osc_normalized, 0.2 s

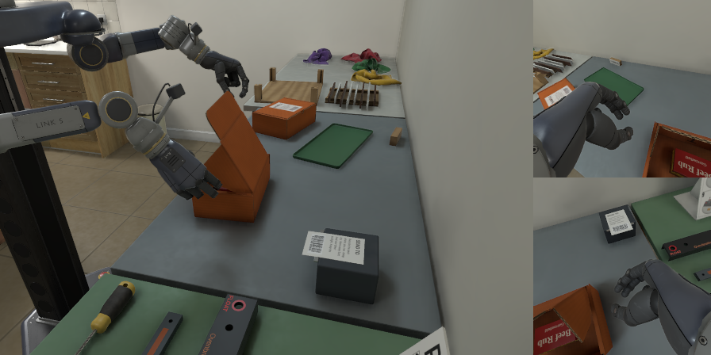R 607 -179 147, 17 62 -76, 79 -55 -27, 18, tips 15 30 125, 24 64 125, 6 64 125, -10 40 66, -21 39 60. L 570 173 243, 38 -31 -87, -74 -67 -8, 19, tips 15 -30 124, 24 -64 125, 7 -64 126, -10 -40 66, -21 -39 60. Base. Camera 879 -828 539, -19 86 -48, 98 21 -1

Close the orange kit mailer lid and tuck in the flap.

[0.238, 0.008, -0.015, -0.045, -0.074, 0.275, 0.62, 0.000, 0.000, 0.000, 0.000, 0.000, 0.000, 0.000, 0.000, 0.000, 0.000, 0.000, 0.000, 0.000, 0.000, 0.000, 0.147, -0.063, 0.234, 0.313, -0.142, -0.238, 0.60, 0.000, 0.000, 0.000, 0.000, 0.000, 0.000, 0.000, 0.000, 0.000, 0.000, 0.000, 0.000, 0.000, 0.000, 0.000, 0.000, 0.000, 0.000]
